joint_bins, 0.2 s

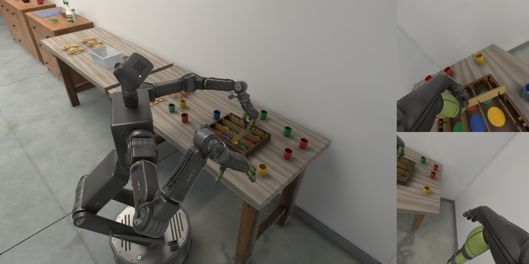R joints -11 86 57 115 91 -99 22, 349 -432 292, 0 0 -100, 100 0 0, 96, tips 15 -12 123, 21 106 124, 4 106 125, -13 107 122, -28 104 102. L joints 84 24 -77 62 103 -65 -19, 596 51 111, -17 -11 -98, -56 83 0, 0, tips 15 -40 124, 24 -52 125, 6 -53 125, -10 -43 56, -22 -42 51. Torso joints 336. Base. Camera 88 -1054 1012, 17 77 -62, 98 -22 0

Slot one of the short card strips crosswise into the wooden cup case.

128 128 128 128 128 128 128 255 128 128 128 128 128 128 128 128 128 128 128 128 128 128 128 123 131 133 126 133 131 121 0 129 128 128 128 128 128 128 128 128 128 128 128 128 128 128 128 128 128 128
